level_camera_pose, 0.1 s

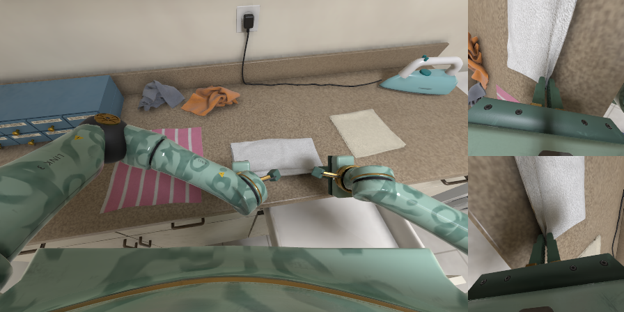R 289 542 281, -4 81 58, -5 -58 81, 6. L 16 541 262, -3 81 58, 5 58 -81, 6. Base. Head 0 58. Camera 1462, 0 85 53, 100 0 0
R572635320496581558495442581006 L504635316497581558505558419006 B500500500 E500500

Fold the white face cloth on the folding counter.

R573635320496581558495442581011 L504635316496581558506558419011
